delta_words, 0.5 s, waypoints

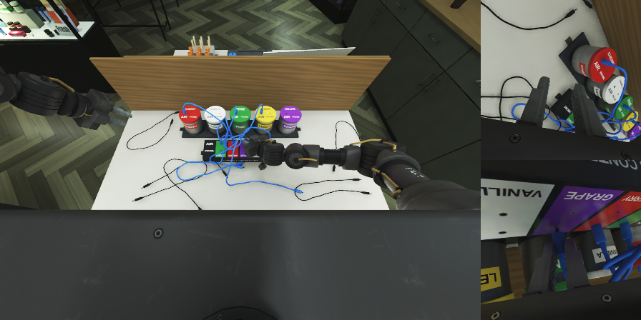R 27 635 426, -45 60 66, -84 -4 -54, 12. L -415 443 394, 26 86 43, 69 -48 54, 28. Base. Head 0 63. Camera 708, 0 89 46, 100 0 0

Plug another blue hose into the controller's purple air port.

R right 1 up 8 near 1 tipaway 0 close 12 L right 0 B500500500
